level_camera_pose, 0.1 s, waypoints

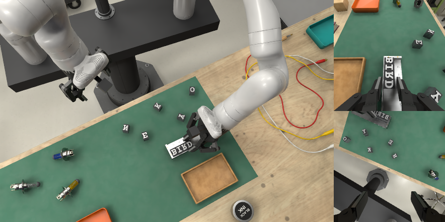R -192 660 315, 9 100 1, -63 6 -77, 85. L 82 820 195, -51 82 -26, -45 0 89, 31. Camera 1717, 0 94 34, 100 0 0
R452665329509600501437506423085 L520705299449582474455500589031

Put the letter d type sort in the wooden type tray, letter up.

L521705298448582474456500590015
